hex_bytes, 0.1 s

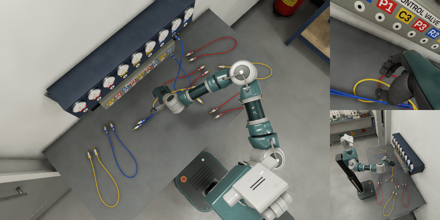R -36 1205 339, -9 99 -5, -47 0 88, 30, tips 15 24 125, 24 69 125, 6 70 125, -10 41 67, -21 39 59. Base. Camera 1322, 0 97 22, 100 0 0

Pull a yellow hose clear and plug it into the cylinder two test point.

7AC83C7CC80180281BB517FE81A8008007E68008007E6801800800800800800800800800800
